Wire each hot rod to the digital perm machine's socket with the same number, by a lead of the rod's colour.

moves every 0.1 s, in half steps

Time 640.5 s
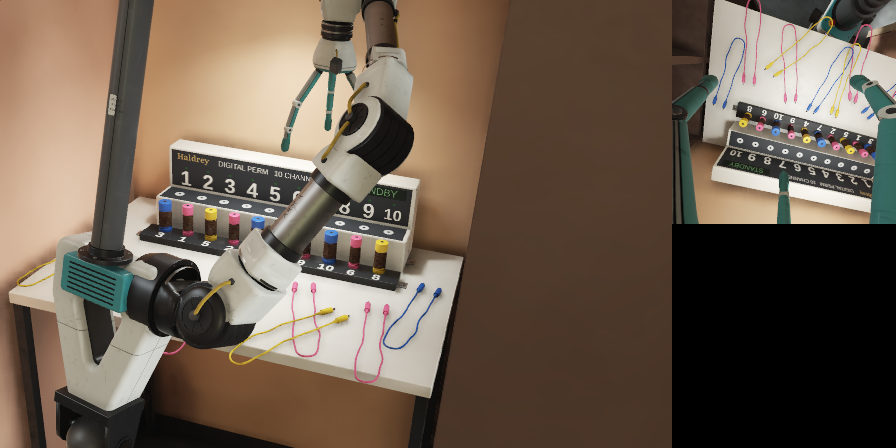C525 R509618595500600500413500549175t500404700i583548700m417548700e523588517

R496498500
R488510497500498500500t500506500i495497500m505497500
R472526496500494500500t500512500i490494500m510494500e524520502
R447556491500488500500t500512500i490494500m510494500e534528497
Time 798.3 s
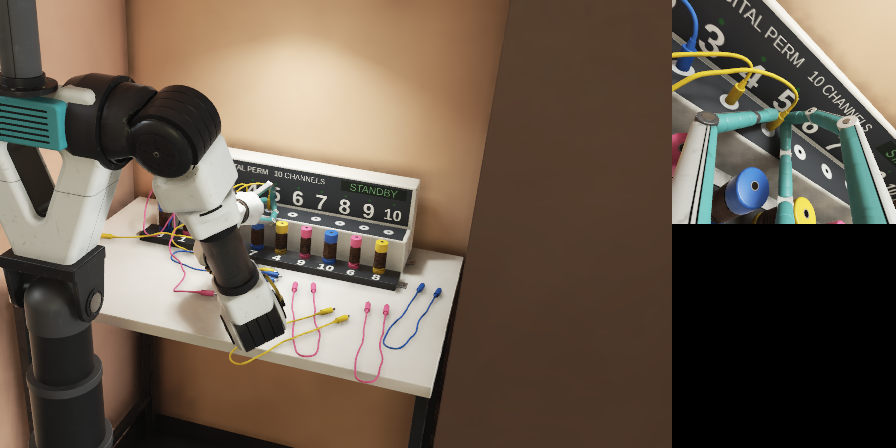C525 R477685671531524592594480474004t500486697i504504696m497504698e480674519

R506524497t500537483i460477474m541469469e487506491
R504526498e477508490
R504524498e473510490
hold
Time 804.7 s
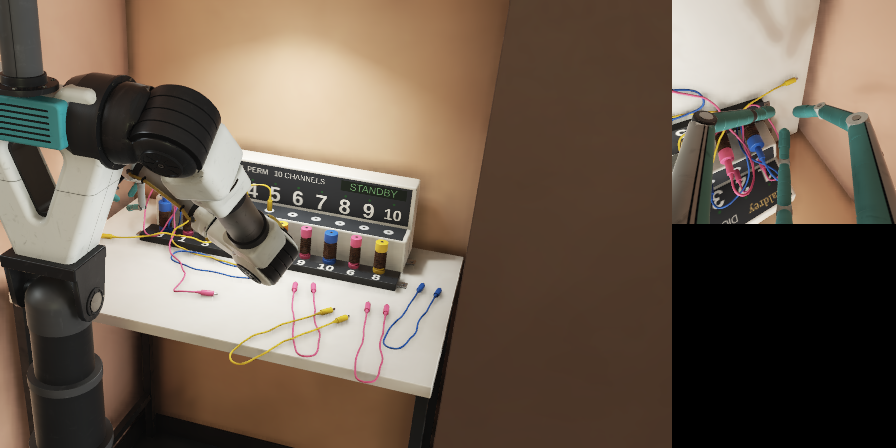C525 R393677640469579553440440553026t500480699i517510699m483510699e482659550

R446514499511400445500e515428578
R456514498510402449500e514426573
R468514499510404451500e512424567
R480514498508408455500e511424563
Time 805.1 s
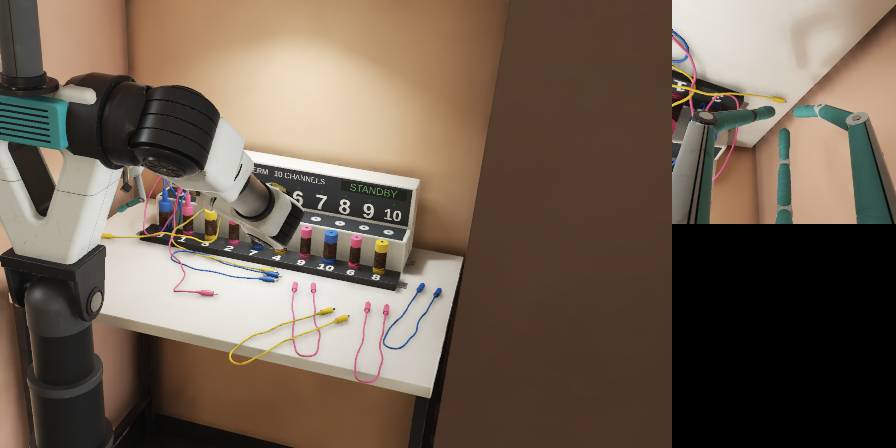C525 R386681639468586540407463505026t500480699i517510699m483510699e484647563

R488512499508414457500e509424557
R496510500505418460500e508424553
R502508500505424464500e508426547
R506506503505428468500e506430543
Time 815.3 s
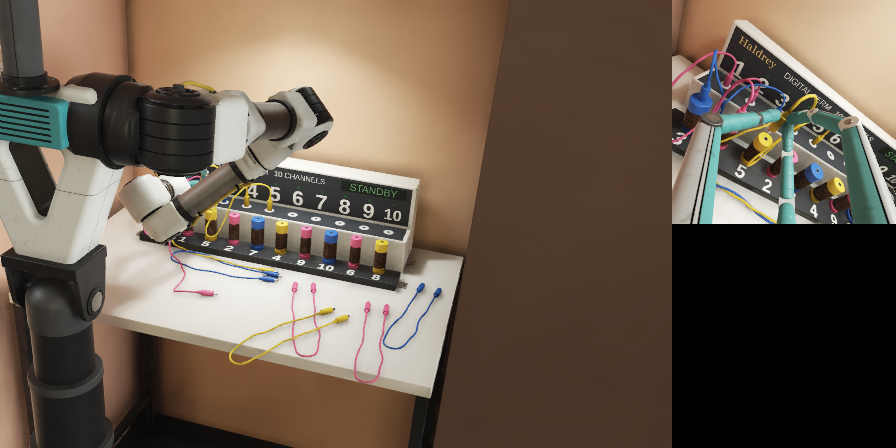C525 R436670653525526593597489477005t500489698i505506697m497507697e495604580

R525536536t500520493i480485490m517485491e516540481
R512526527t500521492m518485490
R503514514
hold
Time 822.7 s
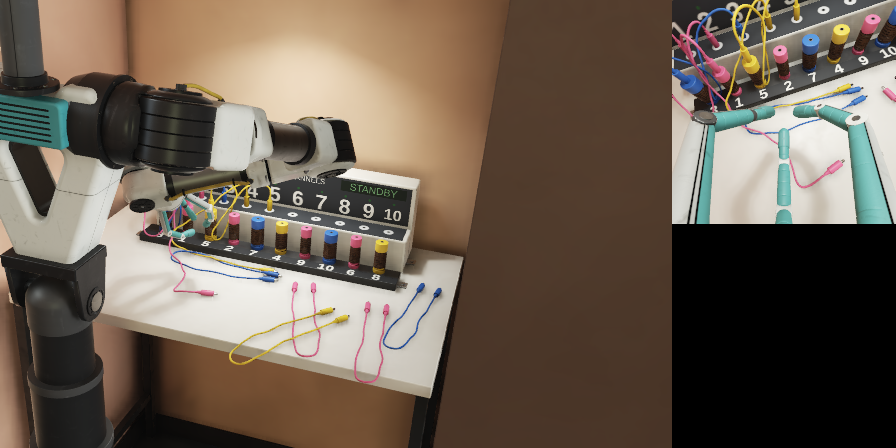C525 R438682623528574561544547423027t500480699i517510700m483510699e506613570

R511520491510574551500e507508493
R511522489512576551500e507508493
R511522487512580551500e507508493
R511522485512582549500e507506493
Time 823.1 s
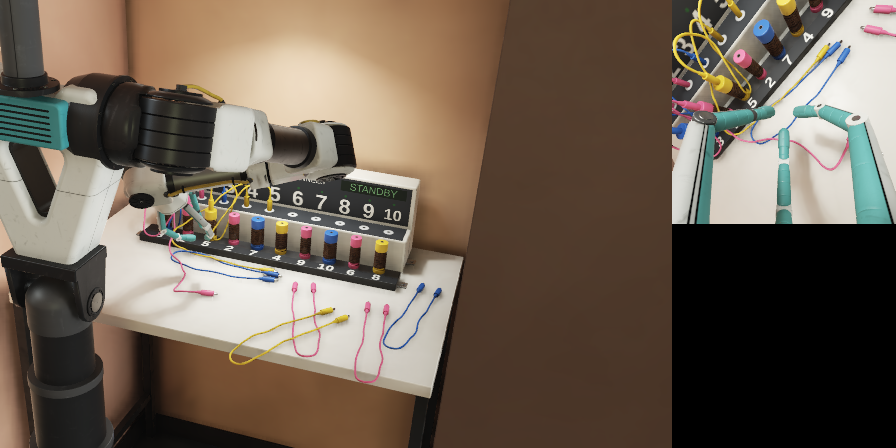C525 R441686621530579554498557418027t500480699i517510700m483510699e507614570

R511522485512586549500e507504493
R511520485512588547500e507506491
R510522483514590545500e507510491
R510520483514592543500e507510491
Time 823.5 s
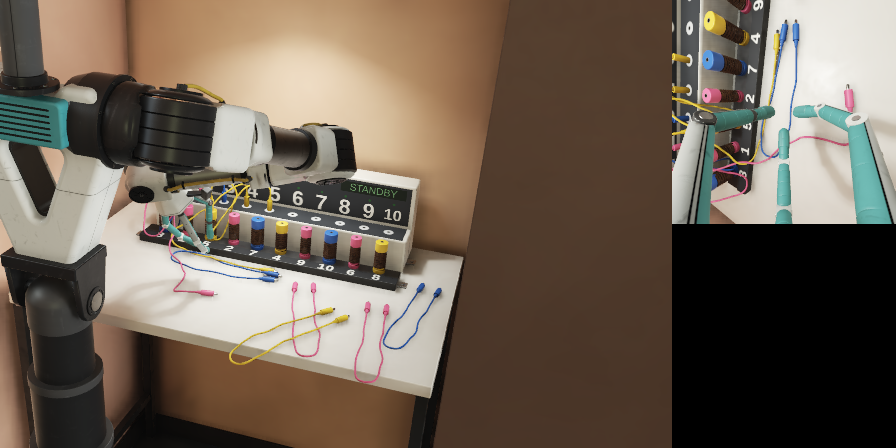C525 R443691618532585542439553441027t500480699i517510700m483510699e507615568

R508520481515592541500e507508491
R508518481513594539500e509506491
R506518480513592537500e507506491
R504516478513592533500e507508493
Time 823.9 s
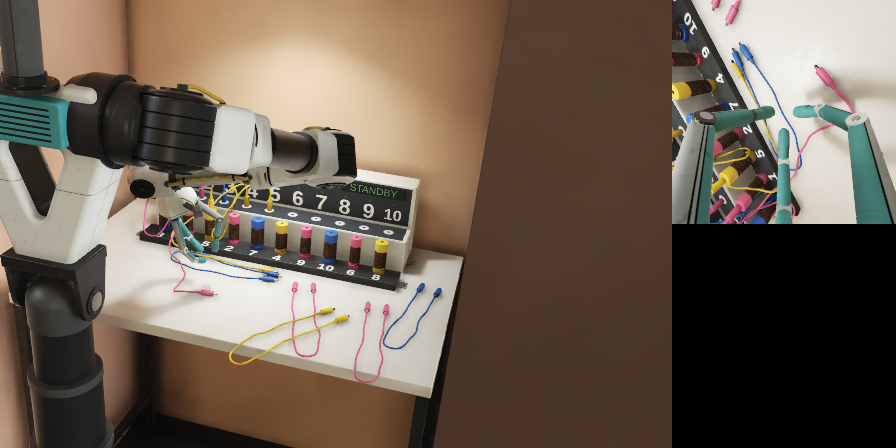C525 R445695614532589531408537488027t500480699i517510700m483510699e508617567

R504514480514590529500e507506493
R502514478512590527500e507506493
R502512480510586525500e507506491
R502512480510584523500e507506491
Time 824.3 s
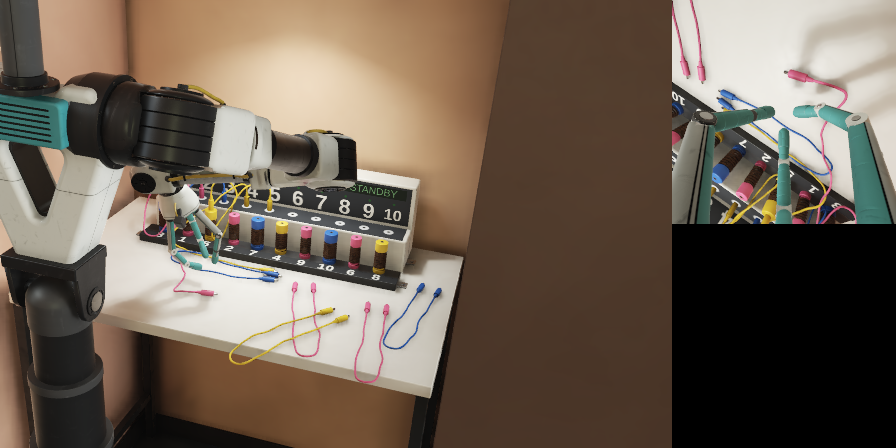C525 R446698610531593521410522538027t500480699i517510700m483510699e509618566

R502512480508580519500e509506491
R500510480509578517500e507506493
R500508482509574515500e507506493
R498506482507568513500e507504493
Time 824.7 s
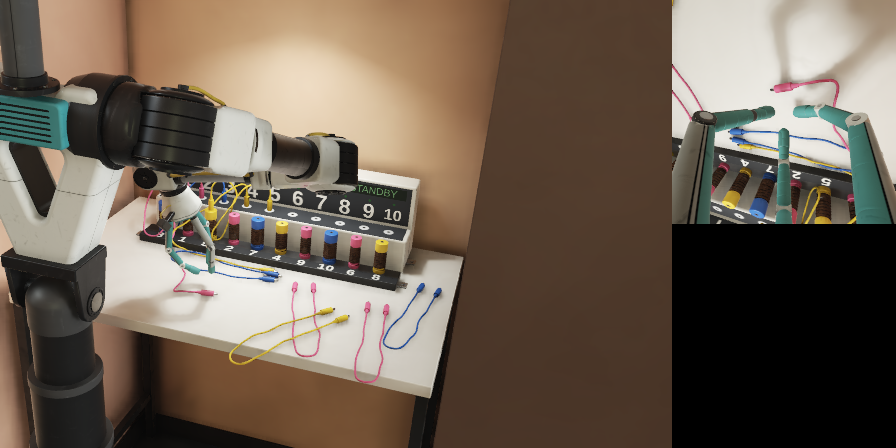C525 R446700606529595512434511575027t500480699i517510700m483510699e509619565

R497506484505562510500e505506492
R497504486505558508500e504502494
R497504486505552506500e504502494
R497502488504546504500e504504494
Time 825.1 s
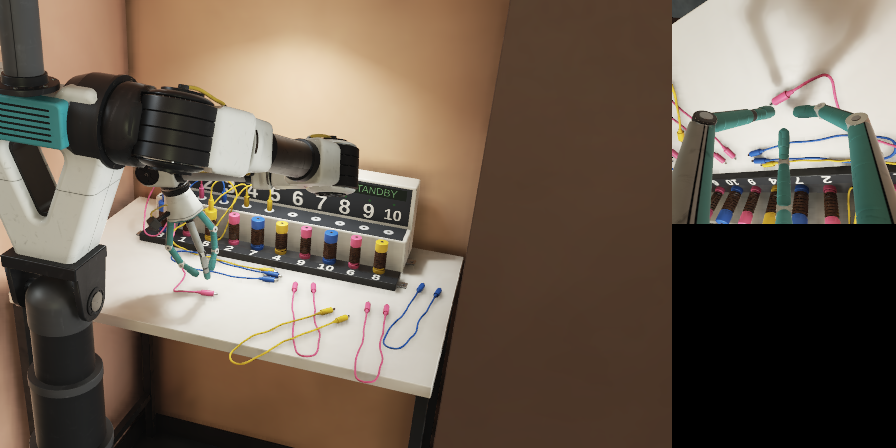C525 R446701603527596505462506592027t500480699i517510700m483510699e510620565

R497502488504540504500e504502494
R497502490502534504500e504500496
R497502492502526502500
R499500494502518502500
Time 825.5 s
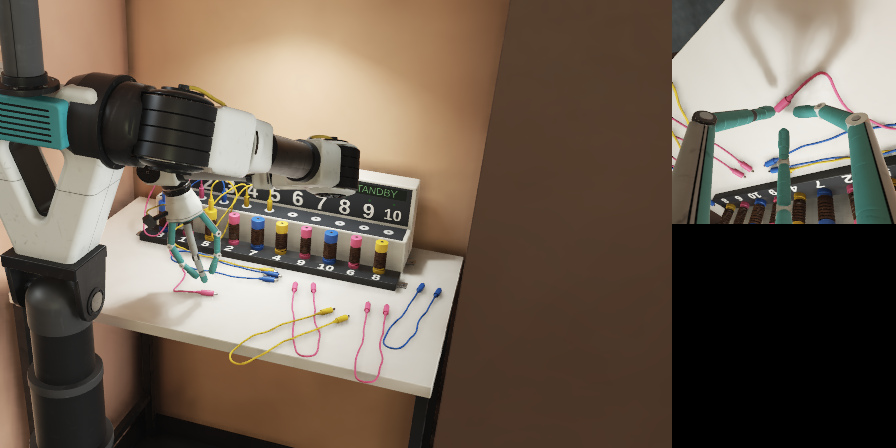C525 R446702602526597502479504598027t500480699i517510700m483510699e510620564

R498498496502512500500
hold
R496498498500504500500
hold
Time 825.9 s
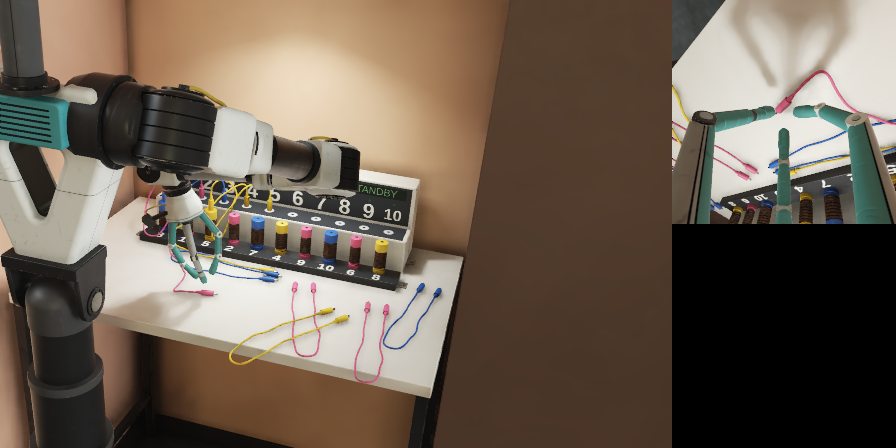C525 R446702601526597501485503599027t500480699i517510700m483510699e510621564

hold
hold
R498508498500506500500
R500518500500512500500
R502536500500520498500
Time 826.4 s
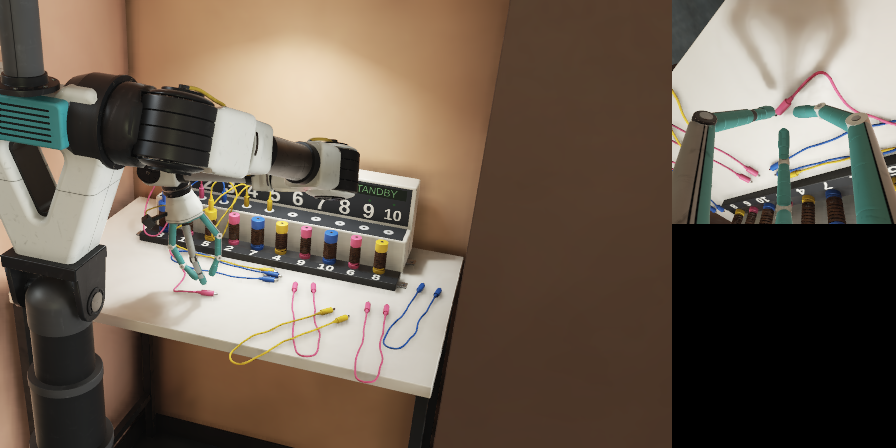C525 R446703601525597500487504599027t500480699i517510700m483510699e510622564

R504550500500526498500
R502556498500520498500
R500554498
R498542498
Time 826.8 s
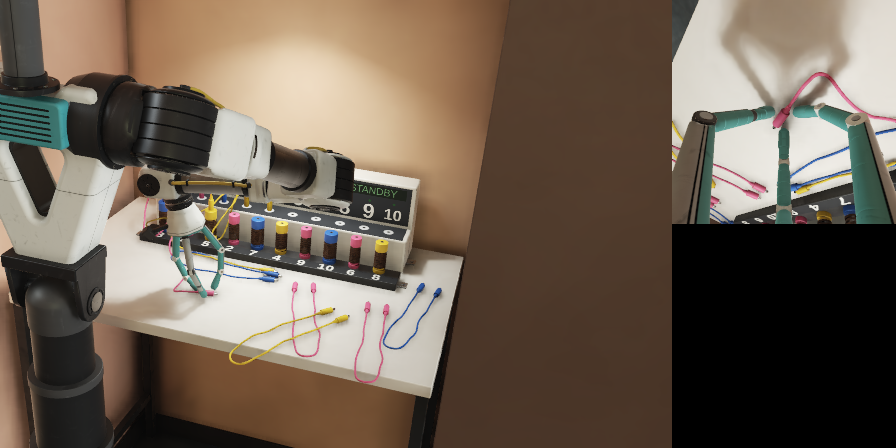C525 R446712602526597497499503600025t500480699i515509698m483510699e507627563

R500534496t500502500i500499501m502499500
Rt500504500i502500503m504498500
Rt500503501
Ri504500504m503498500
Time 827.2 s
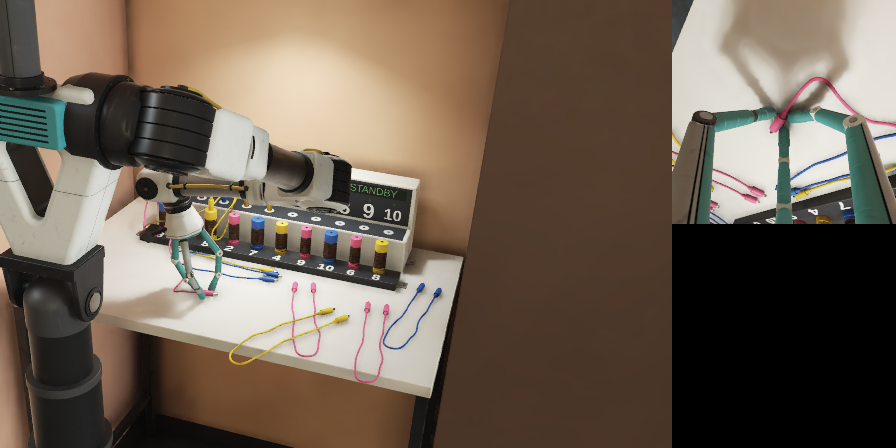C525 R445713601526597497499504600017t500482698i508507696m486508699e507627563

R504526498i504500504m503498501
Rt500502501m503498500
Ri503499503m504498500
Rt500497501i507502503m505497500
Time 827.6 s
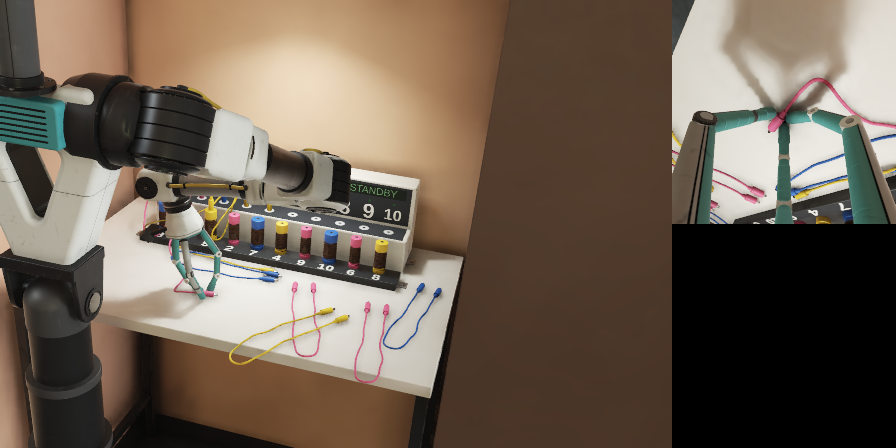C525 R445713601526597496499504600013t500482698i506505696m489506700e507627563

hold
Rm505497500
Rt500497501
hold
Rt500497502m505498500
Rt500496502
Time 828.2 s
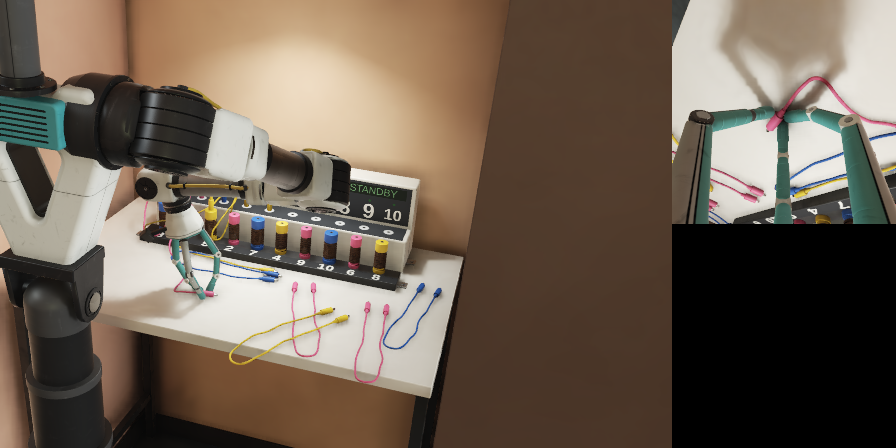C525 R445713602526596497499503600012t500480698i506503696m491504700e507627563

Rm506498500
Rt500502500i500500501m508497497
Rt500513496i486492495m522489490
Rt500524491i474485487m534482481
Rt500526491i472484485m535481481
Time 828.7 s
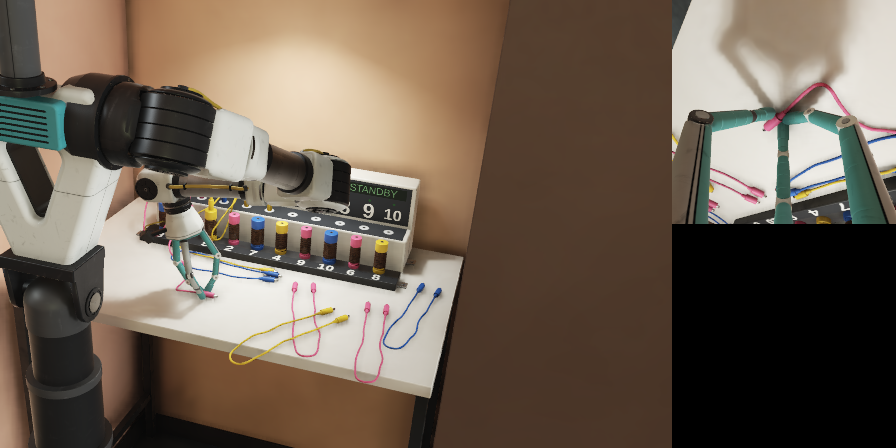C525 R446713602526596497499504600005t500482696i503502695m495502697e507628563

Rm533482482
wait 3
R502514496e506498497
R502502496
R502484496
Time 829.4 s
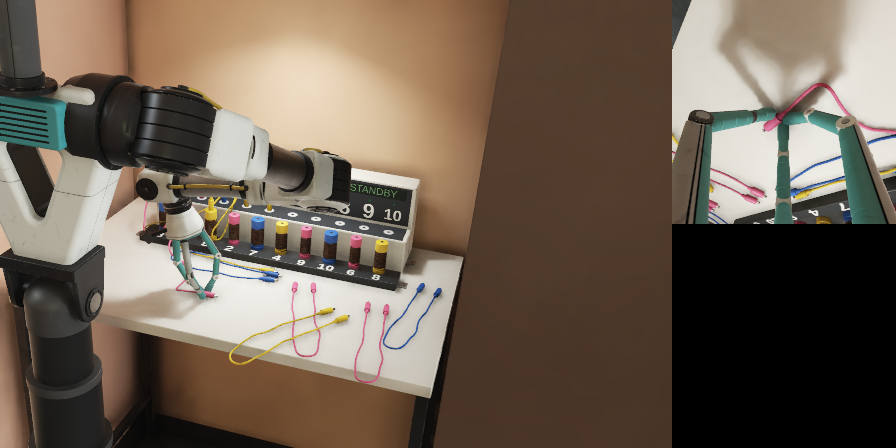C525 R446713602526596497499504600004t500483696i503502695m495502697e507627563

R502466496i474484485
R500456498
R498458498t500516495i482489491m525486487
Rt500515496i484490492m523487488
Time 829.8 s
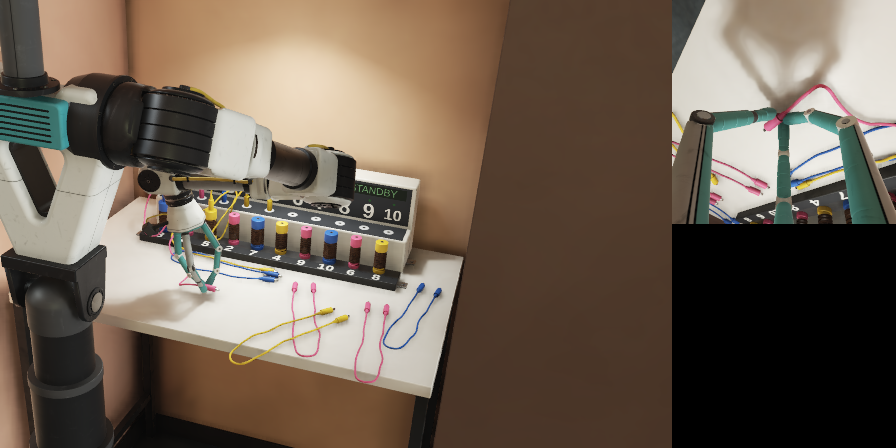C525 R446709601526597497499504600004t500483696i503502695m496502698e508625563

Rm523487489
hold
R496496498
Rm523487488
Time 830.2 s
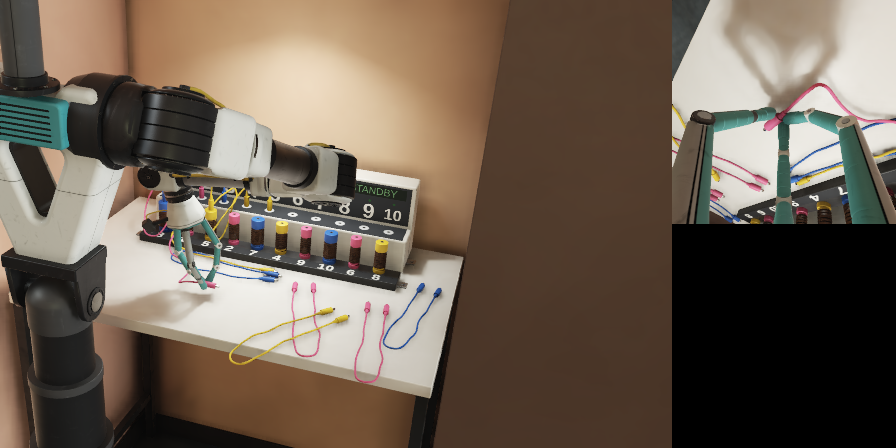C525 R446706601526597497499504600005t500482697i503502696m496502698e509624563

hold
hold
R498480496512512499500
R499456494528524498500
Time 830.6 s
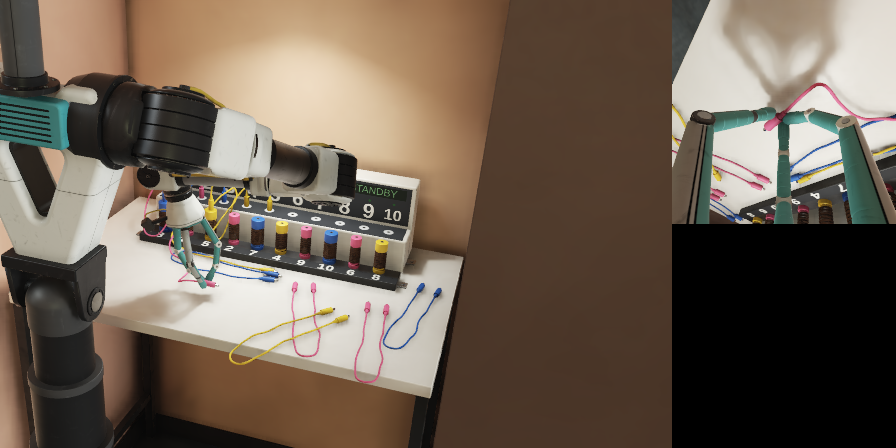C525 R446706601526597498500502600005t500482697i503502696m496502698e509624563

R497416492554544499500e529476486
R497386492574562500500t500517494i481489491m525486487e532450499
R500374504590572508500t500520492i478487488m528484484e530446501
R502382520597576518500t500523492i475485486m531482482e521476492
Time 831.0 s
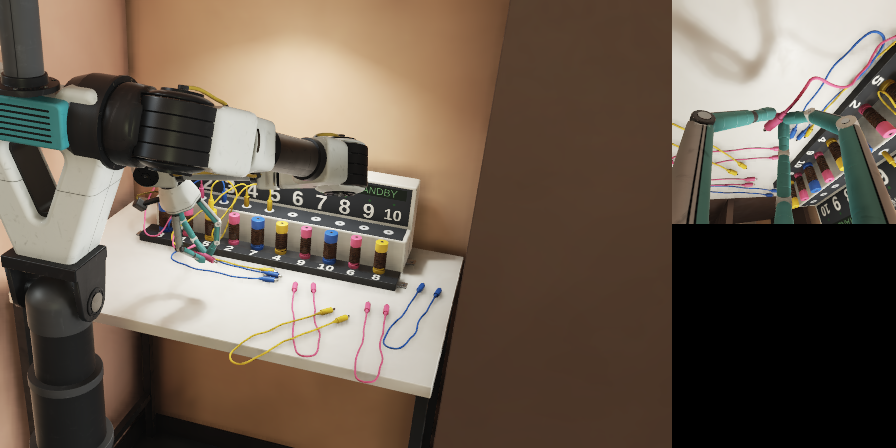C525 R447687603530591530535460585005t500483697i503502696m496502698e513618562

R508402547600574529500t500524491i473484484m533481480e518512475
R512424571601570539500e516546459
R520446598602564549500
R524466618604556555500e516580427
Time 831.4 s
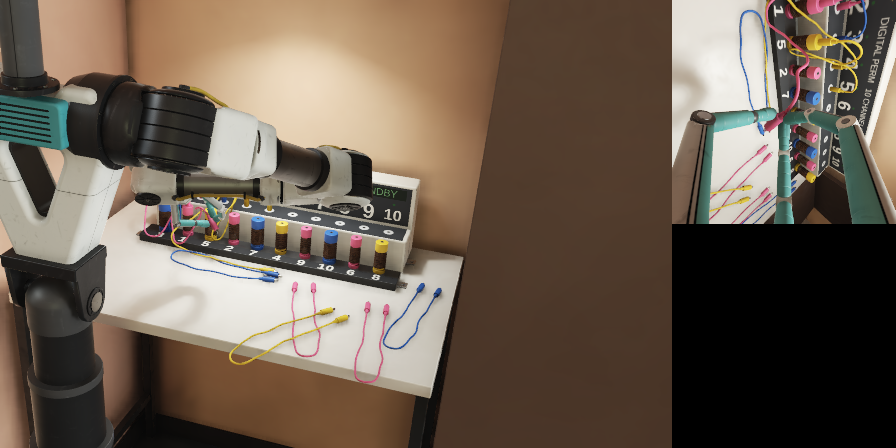C525 R449673618530570565573439531004t500483697i503502696m496502698e516623557

R527476633603546563500e511606399
R527486635599536567500e494630379
R528500621585526560500e484624382
R527516605568516548500e474602403
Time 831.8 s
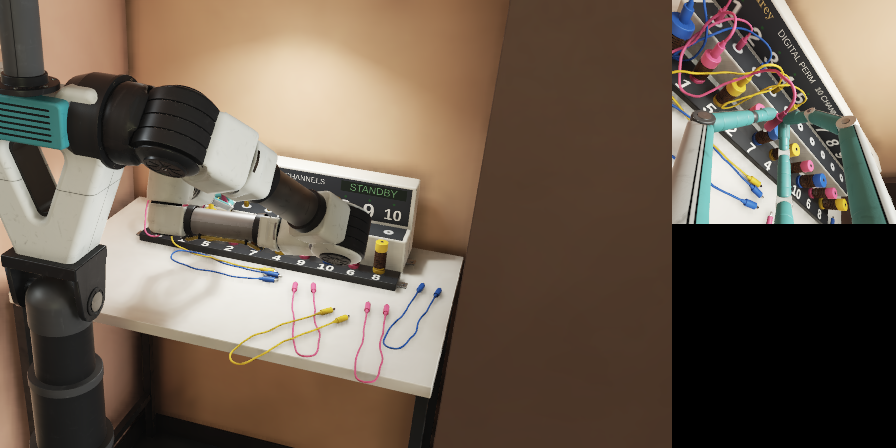C525 R454668642527538588593467486004t500483697i503502696m496502698e515642541

R523530586544508530500e468578431
R518540572e466560453
R514538551e471544469
R509530533e480528480
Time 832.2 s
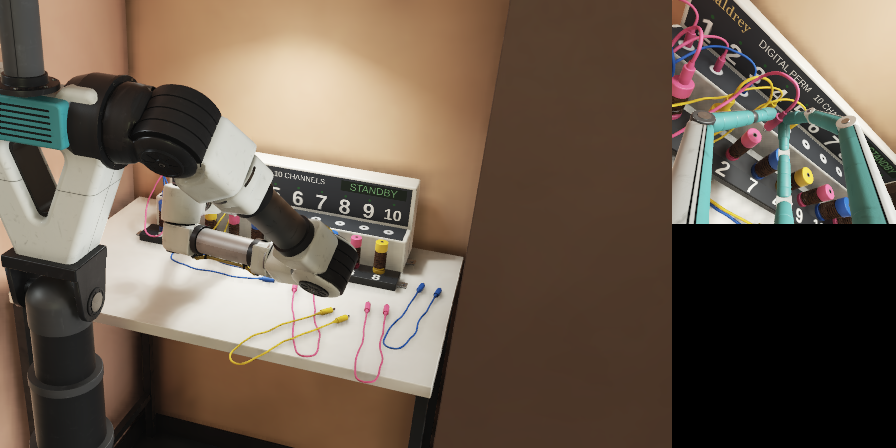C525 R457673654526528592596479480004t500483697i503502696m496502698e509653532

R505518516t500517495i482489491m524486487e491514487
Rt500515495i483490492m522487488e497506492
hold
hold
hold
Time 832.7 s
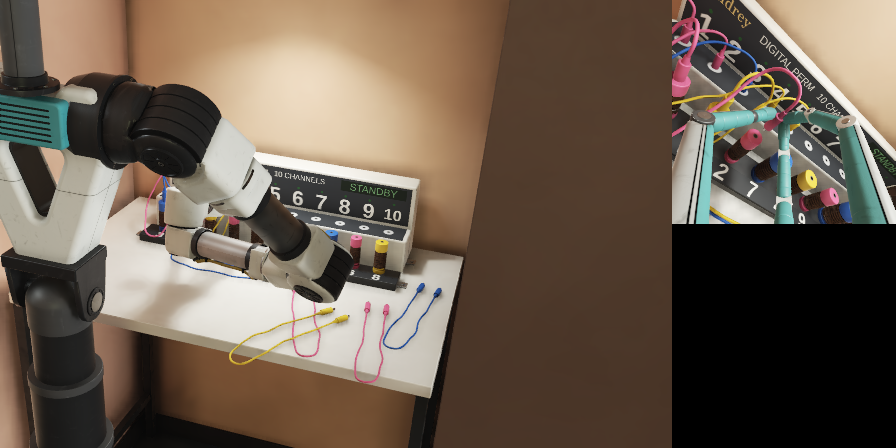C525 R457675655526528592596479480005t500483697i503502696m496502698e507655531

hold
hold
R496498500
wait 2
R496504500500500498500
R496512500e493512487
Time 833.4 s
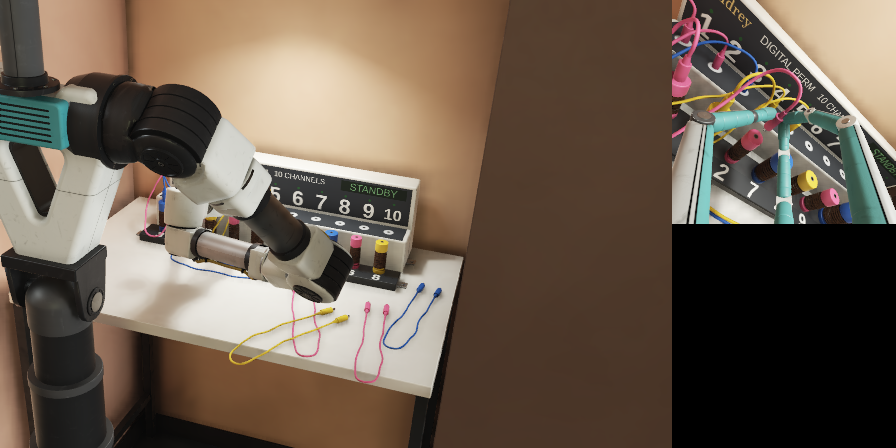C525 R457676656526528592595478480005t500483697i503502696m496502698e507655531

R494522499500498498500e488520481
R496528500502498498500e484522477
R496528500e484520479
R498526500e484520479
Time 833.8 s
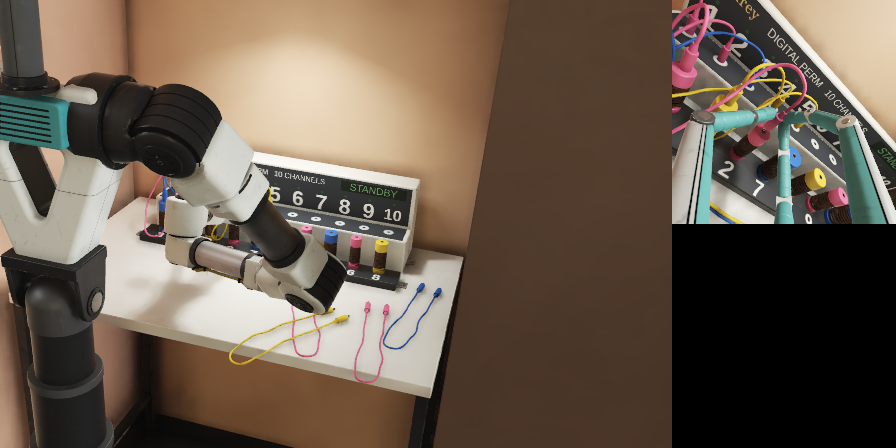C525 R457680656525527593595477481005t500483697i503502696m496502698e504659528

R496520500e486518481
R496514498e487516483
R498512498t500519494i479487489m526485486e491510487
Rt500521492i475485486m529482483
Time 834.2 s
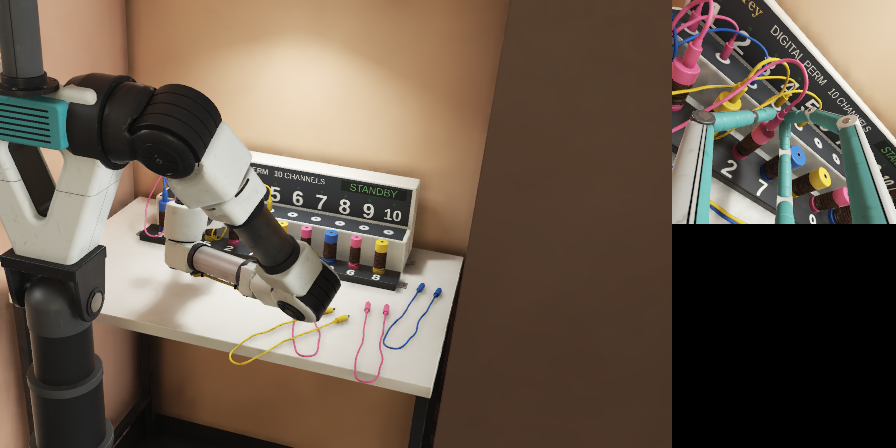C525 R456682656525527593595478481005t500483697i505503696m497503698e501662525

Rt500524491i471483484m531481481
hold
hold
R504510496t500531486i463479476m539476473
R506514497t500533485i461478474m541475470e497508484
